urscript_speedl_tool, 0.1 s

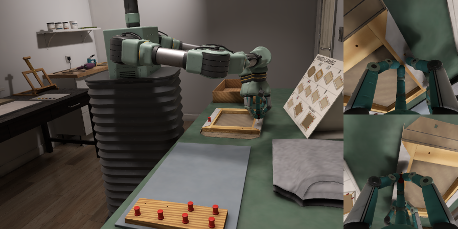R 338 381 1136, 0 100 0, -76 0 65, 7, tips 0 -11 146, 11 6 146, -10 5 146. L 360 413 1266, 16 95 -25, 90 -25 -35, 9, tips 0 21 144, 7 -7 142, -5 -2 140. Base. Camera 441, -2 29 96, 100 8 0

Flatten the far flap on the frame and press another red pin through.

speedl(in_tool([0.000, 0.000, 0.000, 0.00, 0.00, 0.00]), a=5) # right
rq_move(255) # right
set_thumb([0.000, 0.000, 0.000]) # right
set_index([0.000, 0.000, 0.000]) # right
set_middle([0.000, 0.000, 0.000]) # right
speedl(in_tool([0.000, 0.000, 0.000, 0.00, 0.00, 0.00]), a=5) # left
rq_move(199) # left
set_thumb([0.000, 0.000, 0.000]) # left
set_index([0.022, -0.013, 0.003]) # left
set_middle([0.000, 0.000, 0.000]) # left
set_base([0.000, 0.000, 0.00])
